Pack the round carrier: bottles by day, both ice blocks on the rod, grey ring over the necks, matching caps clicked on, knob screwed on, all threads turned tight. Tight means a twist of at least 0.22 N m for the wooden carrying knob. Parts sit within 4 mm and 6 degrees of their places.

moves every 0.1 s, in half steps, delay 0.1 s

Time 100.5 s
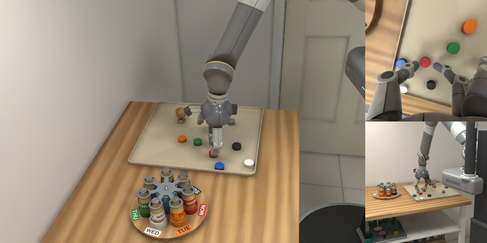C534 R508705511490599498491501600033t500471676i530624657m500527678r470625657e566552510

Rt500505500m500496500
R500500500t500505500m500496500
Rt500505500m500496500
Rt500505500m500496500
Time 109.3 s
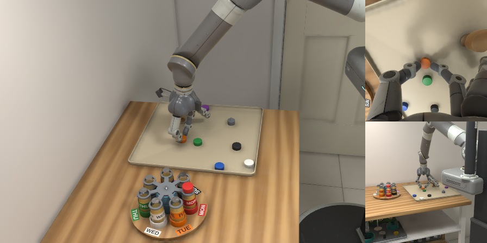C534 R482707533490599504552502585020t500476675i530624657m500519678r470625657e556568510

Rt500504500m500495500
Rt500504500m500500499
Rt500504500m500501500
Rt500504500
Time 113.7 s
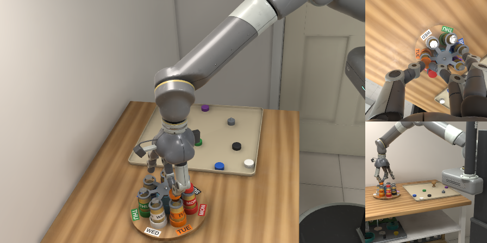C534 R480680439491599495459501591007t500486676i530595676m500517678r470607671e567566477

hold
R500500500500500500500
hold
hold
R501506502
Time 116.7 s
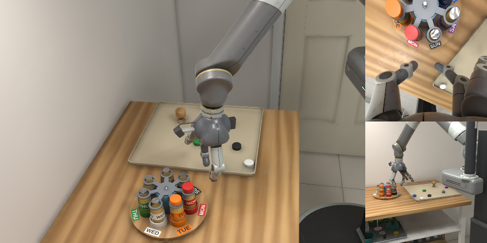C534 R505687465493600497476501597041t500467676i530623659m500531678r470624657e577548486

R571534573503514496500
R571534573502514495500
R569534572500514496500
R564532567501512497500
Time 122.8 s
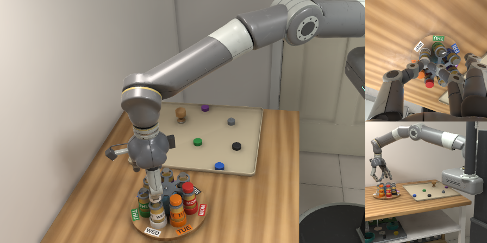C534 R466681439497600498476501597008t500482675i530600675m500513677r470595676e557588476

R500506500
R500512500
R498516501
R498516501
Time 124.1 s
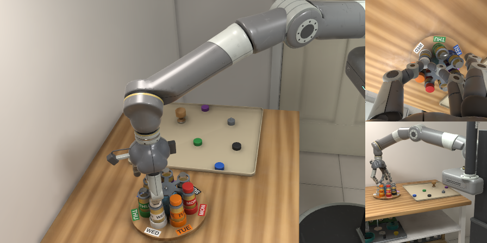C534 R466685439496600497476502597008t500482675i530600675m500513677r470595676e556590476

R500496500t500489500i500520487m500512500r500521488
R501490502t500485501i500521485m500518501r500516490
R501478502t500484501m500519502r500516489
R503472507t500491501i500506495m500510501r500512490
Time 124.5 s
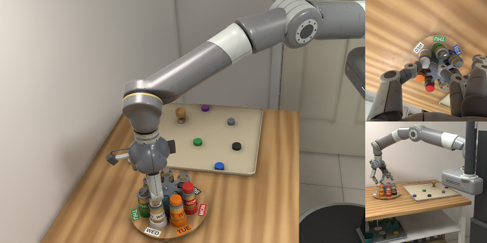C534 R466684439497600498476502597023t500475675i530618663m500521677r470613667e557589476

R511472532500502500500i500503497
R520472561500504500500t500499500
R528484584499508503500i500505496
R530500592499508503500i500503497
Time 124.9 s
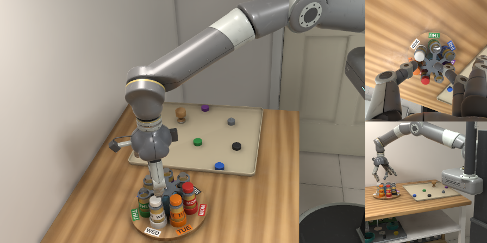C534 R468678446496600498477502597041t500467676i530619662m500531678r470624657e559578479

R532512593500508500500i500506494
R532516596500508500500
R532518596501508502500i500505496
R532518596501510502500
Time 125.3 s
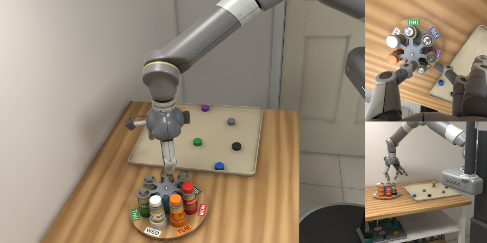C534 R475680467495600497483502599041t500467676i530619662m500531678r470624657e564564488

R531518594501510502500i500505496
R531518594501508502500i500504496
R533518595501508502500i500502498
R533518595500508500500
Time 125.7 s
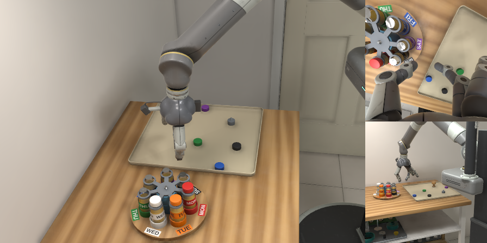C534 R482684488492600497490502599041t500467676i530623658m500531678r470624657e566556496

R531520594500508500500
R530524592501508502500e501488550
R529528590501508502500
R531534589501508502500
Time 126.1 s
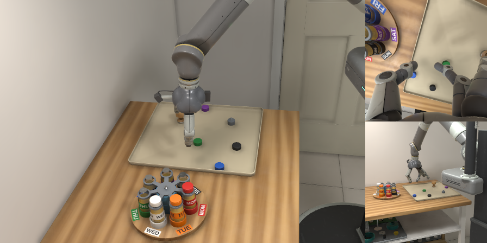C534 R489689509491600498496502600041t500467676i530624657m500531678r470624657e567552507

R528542578501508502500
R520546561500506500500
R512542536500504500500
R506532517
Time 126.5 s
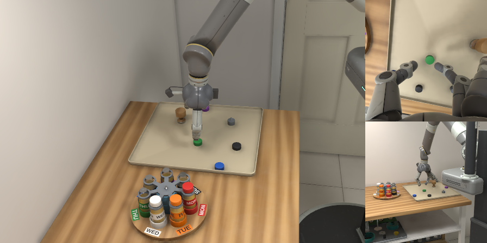C534 R495698526490599498502502600041t500467676i530624657m500531678r470624657e565554516

R503516505
hold
hold
R500510500t500504500m500496500
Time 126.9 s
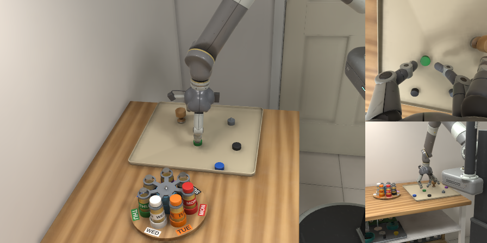C534 R496702528490599498503502600041t500467676i530624657m500531678r470624657e563556518

R500520500t500505500
R500524500t500505500m500495500
R500520500t500505500m500495500
R500510500t500505500m500496500
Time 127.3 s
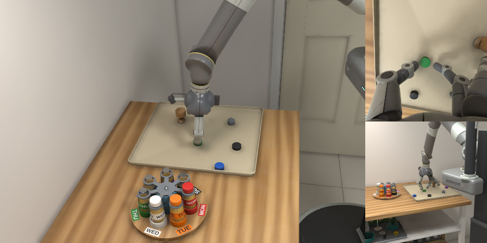C534 R496706528490599499502502600033t500471676i530624657m500527678r470624657e562558518

Rt500505500m500496500
Rt500505500m500496500
Rt500505500m500496500
Rt500505500m500496500
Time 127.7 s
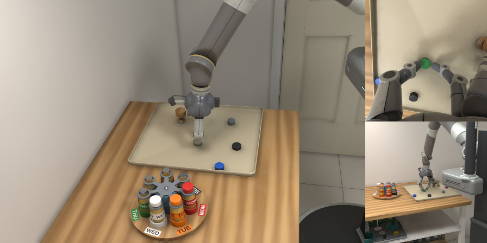C534 R495707528490599499503502600023t500476676i530624657m500522678r470624657e561559518

Rt500505500m500496500
Rt500505500m500496500
Rt500502499m500496499r500500501
Rt500504498i500496503m500493497r500498502
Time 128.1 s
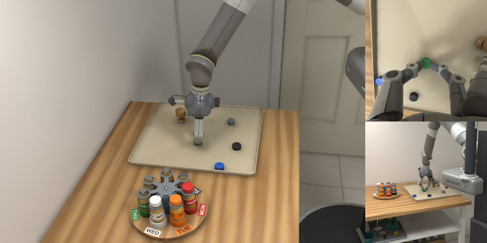C534 R495707528490599499503502600014t500481676i530624657m500519678r470625656e561559518

Rt500505498i500494505m500492497r500495504
Ri500493505m500492498r500493506
Rt500505499i500494505m500493498r500494505
R501502497i500494505m500492497r500494505
Rt500505498i500495504m500491496r500493505
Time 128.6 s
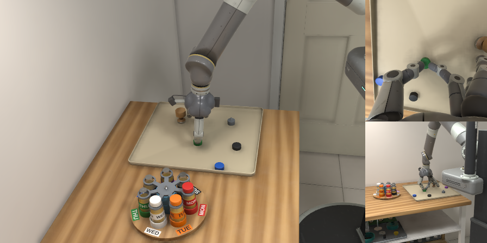C534 R495707528490599499503502600008t500484675i530617663m500516677r470619662e561559518

Rt500506498i500494504m500489496r500494504
Rm500488495r500494504
R500498500t500507497i500495503m500487495r500495503
Rt500508497i500496503m500486494r500495503
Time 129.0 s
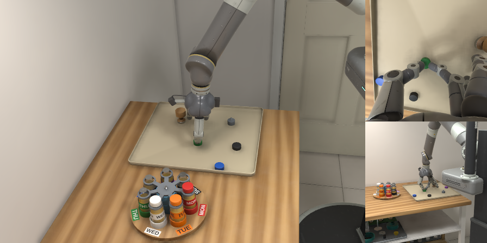C534 R496707528490599499503502600008t500484675i530611668m500516677r470611667e561559518

R500494500i500496503m500485494r500496503
R499482498t500510496i500496502m500484493r500496502
R497466495m500483493r500496502
R489448476500498500500i500496502m500484493r500494503
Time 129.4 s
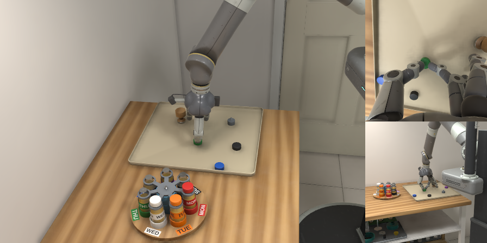C534 R495705528490599499503502600008t500484675i530606671m500515677r470606670e562558518

R479436455500494500500t500506498i500493504m500491497r500493504
R467438434500492500500i500492504m500489496r500493504
R460448419500490500500t500508497m500487495
R457458412502488499500t500509496i500496502m500486494r500497501
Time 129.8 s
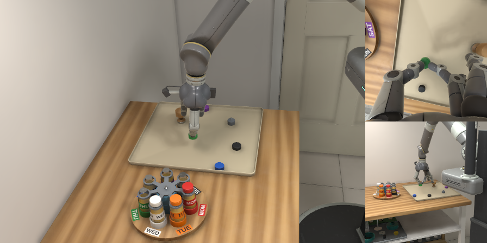C534 R491692519489599498499502600008t500484675i530599674m500515677r470599674e566552512

R455464408502488499500r500498501
R454470407500488500500t500507497i500498501m500489496r500498501
R454472407498488501500t500506497m500491496
R454474407500488500500
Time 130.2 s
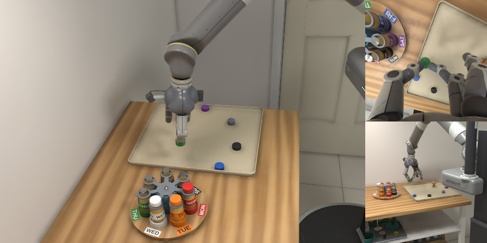C534 R481684499490599498490501599008t500484675i530595676m500515677r470595676e566554502

R453474405500488500500
R454478402500486500500t500506498
R453478405498486501500
R454482407498488501500m500490496
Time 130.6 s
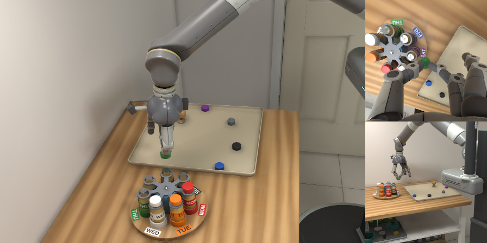C534 R471678477490600497480501598008t500483675i530595676m500515677r470595676e563562493

R454488407498488501500t500507497
R456502410499488503500t500509497m500487495
R461514421501490502500t500511496m500485494
R474524448t500512495m500482492
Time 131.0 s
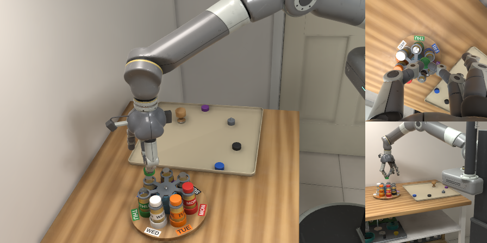C534 R460675457491599496471501596008t500483675i530595676m500514677r470594676e558576485

R487528477498498501500t500514494m500480491
R496516495t500515493m500477489
R498504501t500513494m500481491
Rt500508497i500499500m500488495r500499500
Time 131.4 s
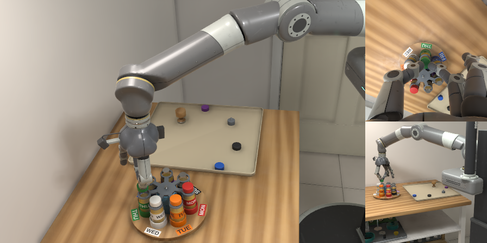C534 R457680450491600496468501595008t500483675i530595676m500514677r470594676e554588482

Rt500506497m500491496
hold
R501506502r500501500
R502512499i500501500
